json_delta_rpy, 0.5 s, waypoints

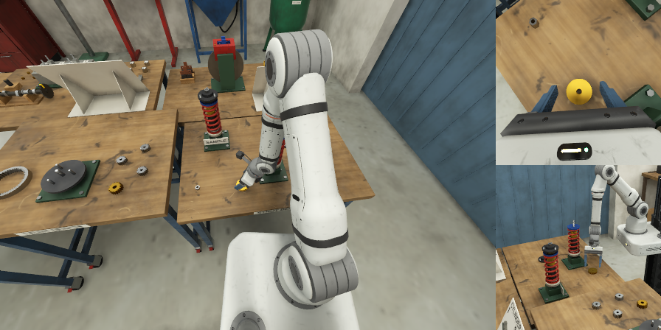R 431 198 54, 18 44 -88, 92 -39 -1, 80. Camera -3 153 784, 58 2 -82, 4 -100 0

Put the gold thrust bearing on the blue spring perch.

{"arm": {"position": {"x": -0.8, "y": -1.6, "z": -35.0}, "rotation": {"roll": -0.1, "pitch": 0.0, "yaw": 0.6}}}
